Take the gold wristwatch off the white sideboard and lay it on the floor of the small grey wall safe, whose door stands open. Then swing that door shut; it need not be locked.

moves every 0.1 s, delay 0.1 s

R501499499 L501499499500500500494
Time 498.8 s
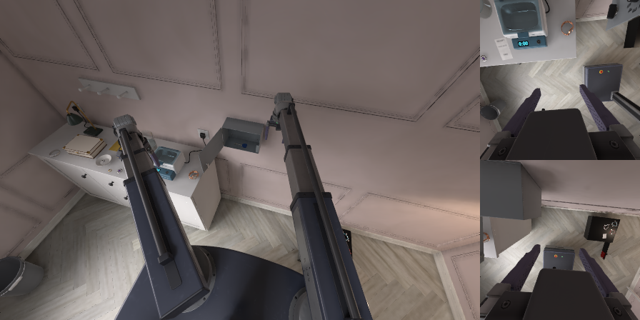C552 R544676423500600500596500472080e544613398 L389676383500600500596500473080e402613362

L503499502503501499500
L505498507507502498486
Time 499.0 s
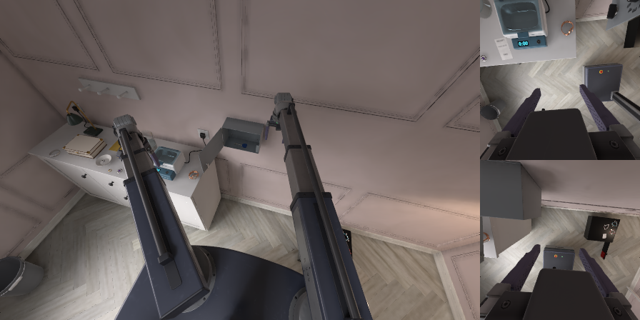C552 R544676423500600500596500472080e544613398 L389676383500600501596500472080e402613361

L509497513511503497500
L511495516513505495476
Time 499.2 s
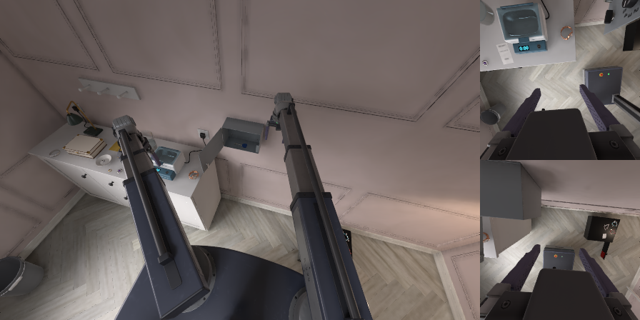C552 R544676423500600500596500472080e544613398 L390676386503600508596500470071e403613360

L513493518515506493500
L514490519516506492485
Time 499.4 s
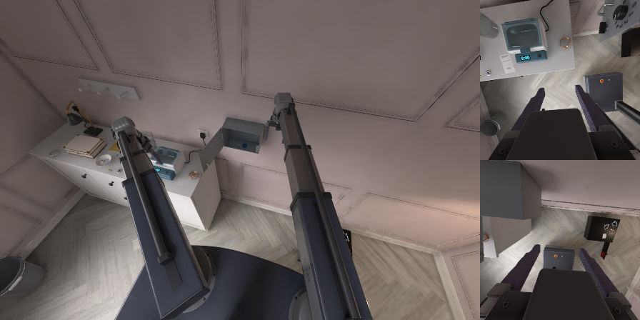C552 R544676423500600500596500472080e544613398 L393675390508598518594499466056e402613357

L515488520516506492500
L514485520516506491490
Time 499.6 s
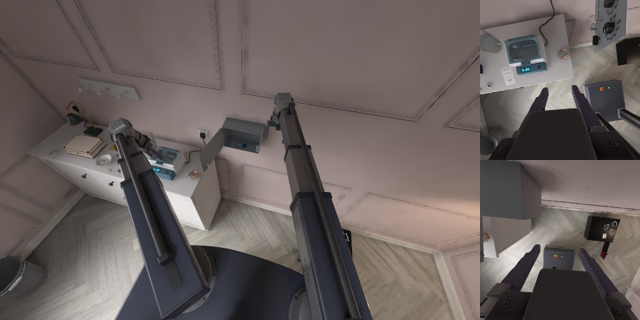C552 R544676423500600500596500472080e544613398 L396673394514595528593498462047e401613355

L514483519515506490500
L515481518515506489490
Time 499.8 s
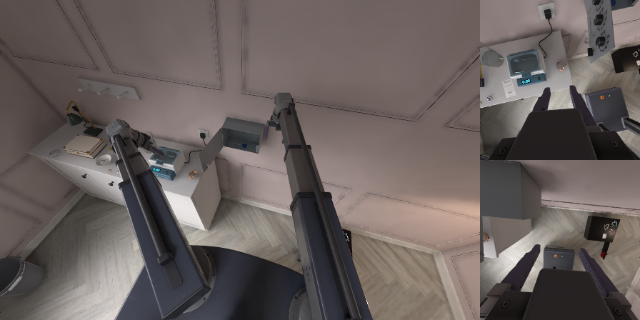C552 R544676423500600500596500472080e544613398 L398670398522590537591496458038e400613354

L516478519515506489500
L515476518514506488500
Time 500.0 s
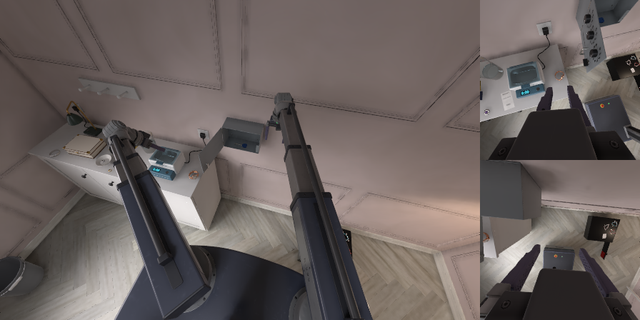C552 R544676423500600500596500472080e544613398 L401666402530584545588493453029e398613353

L515475518513506487500
L515473517512507487500
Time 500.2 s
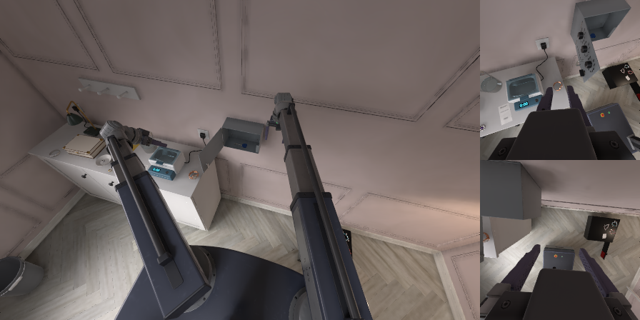C552 R544676423500600500596500472080e544613398 L404661406539576551586490449029e395613354

L516471517512507486500
L515469516512507486500
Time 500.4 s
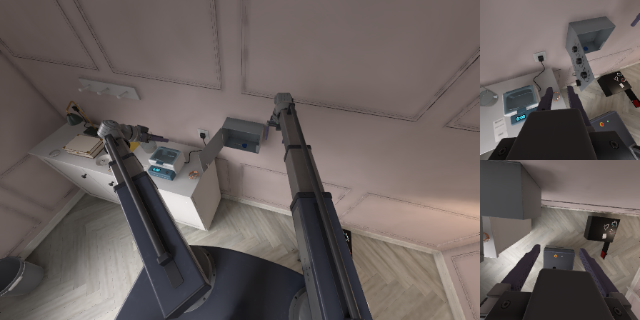C552 R544676423500600500596500472080e544613398 L407656409549568555582487444029e392613355

L515469516511507486500
L514469515509507486500
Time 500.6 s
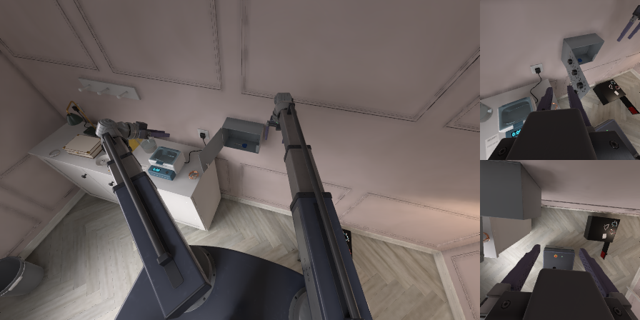C552 R544676423500600500596500472080e544613398 L410650413557558557577484439029e390613357

L513472513508506487500
L511476509506505490500
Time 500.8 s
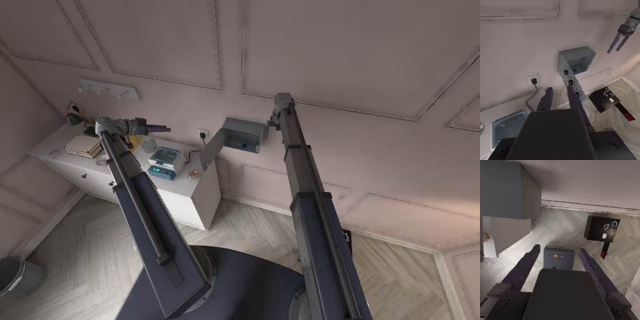C552 R544676423500600500596500472080e544613398 L412645416565550558573480435029e388613360

L508483506504504493500
L504490502
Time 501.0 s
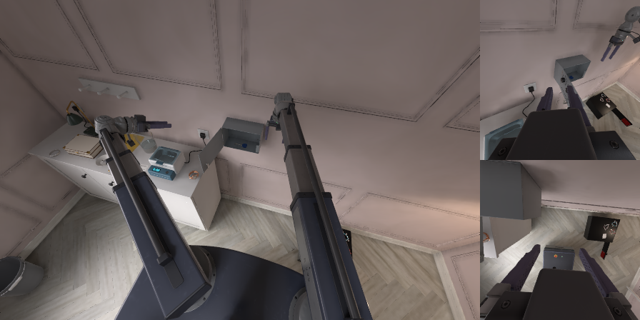C552 R544676423500600500596500472080e544613398 L414641417569544557570478432029e386613362

L502496500501500499500
hold
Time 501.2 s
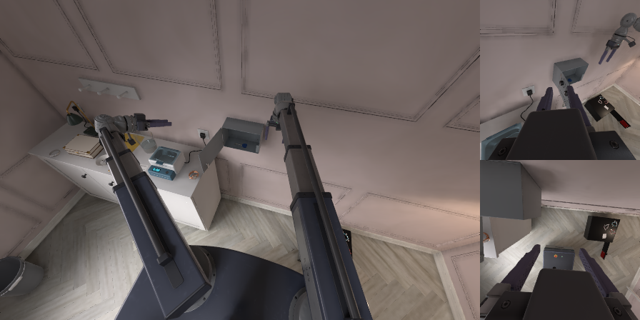C552 R544676423500600500596500472080e544613398 L414641417570543557569478431029e386613362

hold
hold
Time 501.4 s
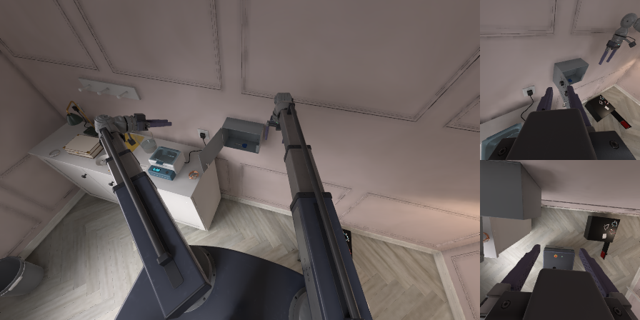C552 R544676423500600500596500472080e544613398 L414641417570543557570478432029e386613362

hold
hold
L502498498
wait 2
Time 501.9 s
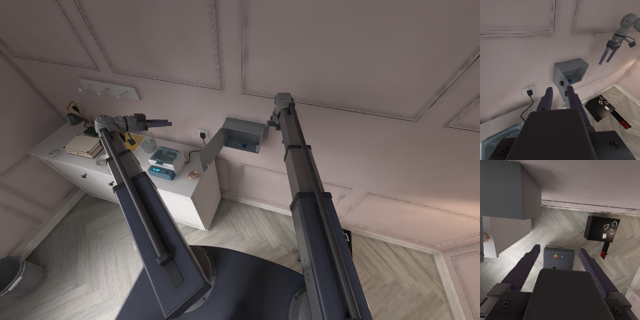C552 R544676423500600500596500472080e544613398 L414641417570543557570478432029e387613361

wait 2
R501501500 L501501500
R501504500e500505500 L501504500e499505501
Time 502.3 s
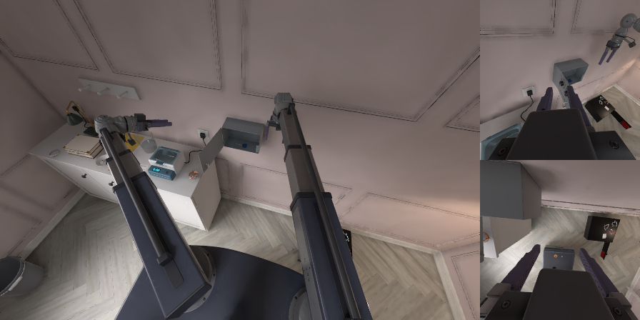C552 R544676423500600500596500472080e544613398 L414641417570543557570478432029e387613361

R501508499e500509500 L501508499e499509501
R501512499e500513499 L501511499e499513500
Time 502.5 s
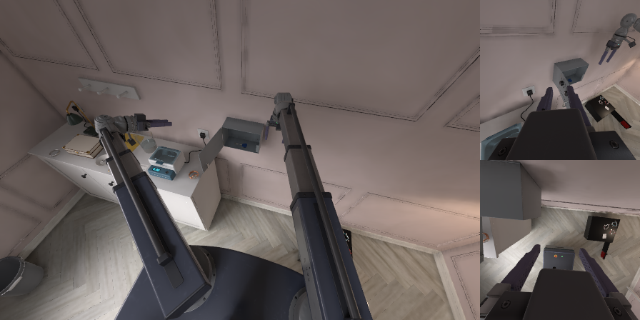C552 R544676423500600500596500472080e544614398 L414641417570543557570478432029e387614362

R501515499e500516500 L501515499e499516500
R501518499e500520500 L501518499e499520501
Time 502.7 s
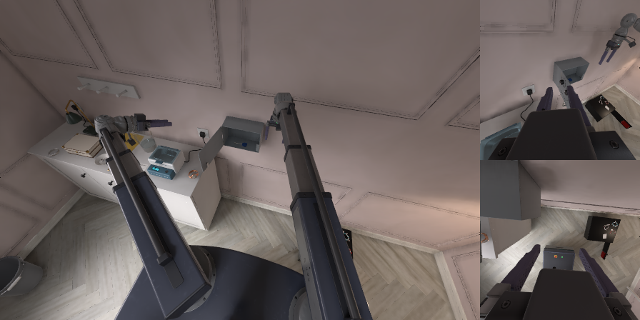C552 R544676423500600500596500472080e544614398 L414641417570543557570478432029e387614361

R501522499e500521500 L501521499e500521501
R501525499e500523500 L501524499e500523501
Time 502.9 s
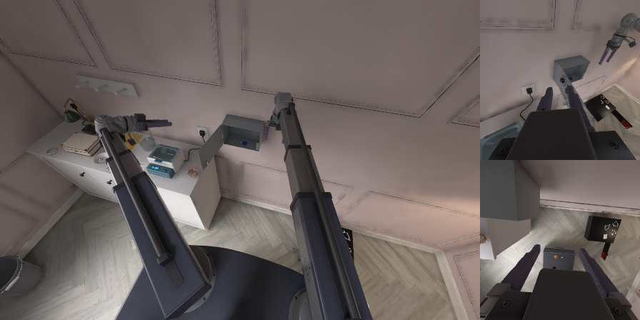C552 R544676423500600500596500472080e544615398 L414641417570543557570478432029e387615361

R501528500e500524500 L501527499e500524502
R500530500e500524500 L501529499e501524502
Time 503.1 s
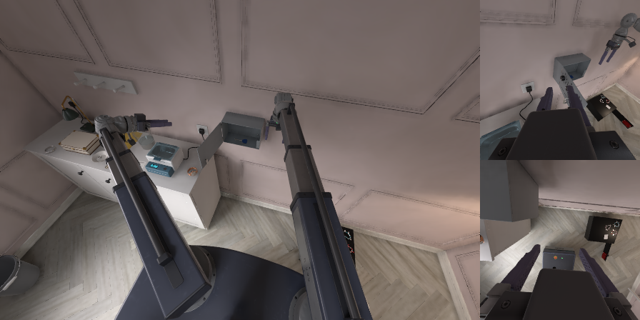C552 R544676423500600500596500472080e545615398 L414641417570543557570478432029e387615361

R500530499e500524500 L501528500e500524502
R501530499e500523500 L501526500e500523501
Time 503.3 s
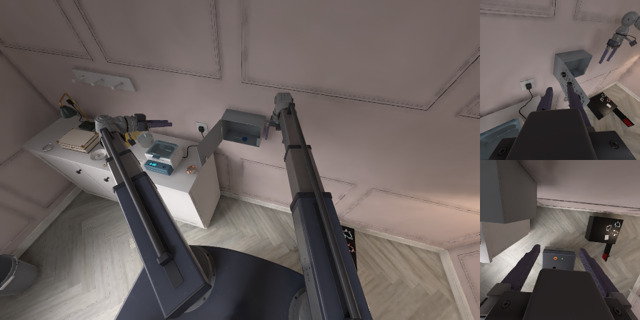C552 R544676423500600500596500472080e544615398 L414642417569545557570478432029e387615362

R501529499e500524500 L501524499e499524501
R501530500e500524500 L501525499e499524500
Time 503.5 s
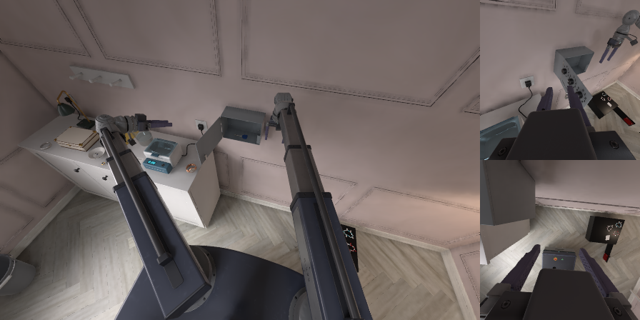C552 R544676423500600500596500472080e544615398 L414642417569545557570478432029e387615362

R501530499e500524500 L501525499e499524501
R501529499e500524500 L501525499e499524501
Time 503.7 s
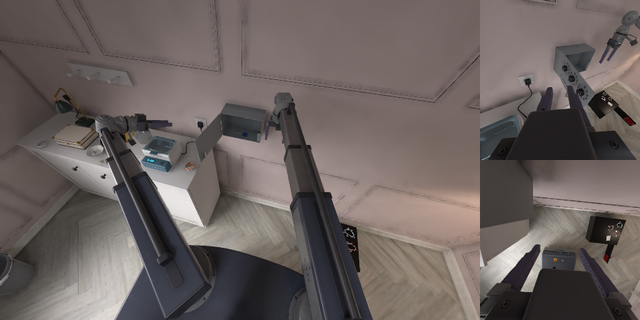C552 R544676423500600500596500472080e544615398 L414642417569545557570478432029e387615362

R501529499e500523500 L501524499e499523501
R501529500e500523500 L500525499e499523501
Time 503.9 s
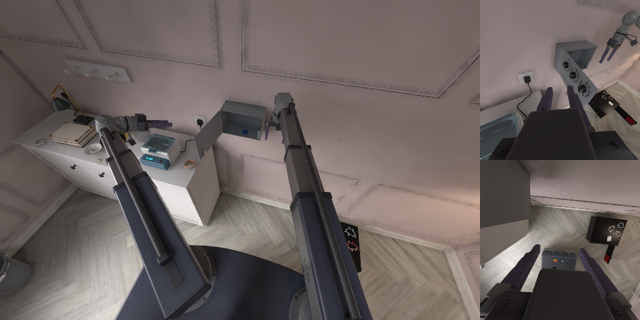C552 R544676423500600500596500472080e544615398 L414642417569545557570478432029e387615362

R501529500e500523500 L500525499e499523501
R501529499e500523500 L501525499e500523501
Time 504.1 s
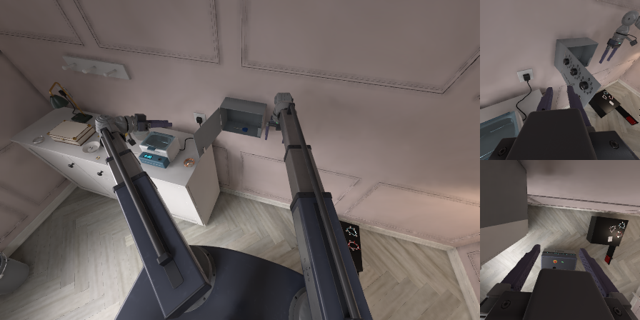C552 R544676423500600500596500472080e544615398 L414642417569545557570478432029e387615362

R501530499e500523499 L501525500e500523501
R500528499e500524500 L501524500e500524501
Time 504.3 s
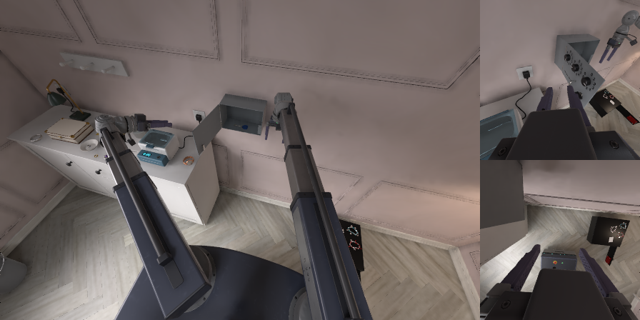C552 R544676423500600500596500472080e544615398 L414642417569545557570478432029e387615362

R500529500e500524500 L501525499e500524501
R500529500e500524500 L501525499e500524500
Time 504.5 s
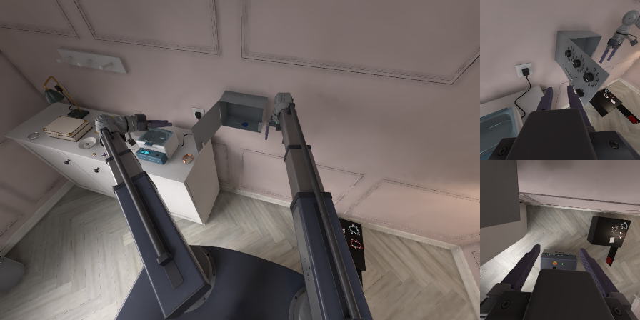C552 R544676423500600500596500472080e544615398 L414641417569544557570478432029e387615362

R501530499e500524500 L501526499e500524501
R501530499e500524499 L501525499e500524501
